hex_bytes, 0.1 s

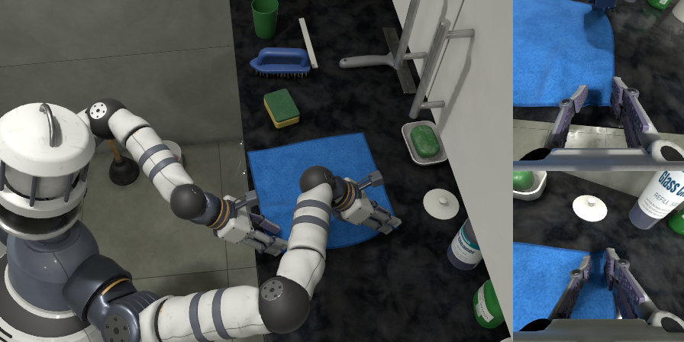R 254 1047 539, 70 71 2, 23 -20 -95, 24. L 7 1047 499, 72 69 0, 19 -20 -96, 43. Camera 1972, -3 84 54, 100 3 0

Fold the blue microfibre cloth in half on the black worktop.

80D7F37F77B67FF7C3E2F8027ED7FE7BB7E97DAB90
